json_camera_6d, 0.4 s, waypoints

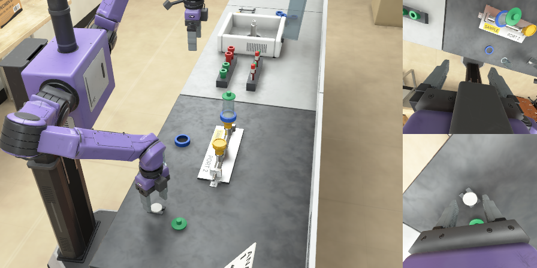R -142 206 1320, 1 79 62, 67 -47 58, 57. L -23 -327 1500, 2 79 62, -14 61 -78, 94. Base. Camera 1016, -2 -79 -62
{"right": {"position": [-0.142, 0.206, 1.320], "rotation": [-0.742, -0.407, 0.533, 0.671, -0.466, 0.578], "gripper": 0.057}, "left": {"position": [-0.023, -0.327, 1.500], "rotation": [0.990, 0.071, -0.118, -0.137, 0.612, -0.779], "gripper": 0.094}, "base": [0.000, 0.000, 0.000]}

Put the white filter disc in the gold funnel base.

{"right": {"position": [-0.142, 0.221, 1.332], "rotation": [-0.742, -0.406, 0.533, 0.670, -0.466, 0.577], "gripper": 0.057}, "left": {"position": [-0.023, -0.327, 1.500], "rotation": [0.990, 0.072, -0.118, -0.137, 0.612, -0.779], "gripper": 0.094}, "base": [0.000, 0.000, 0.000]}
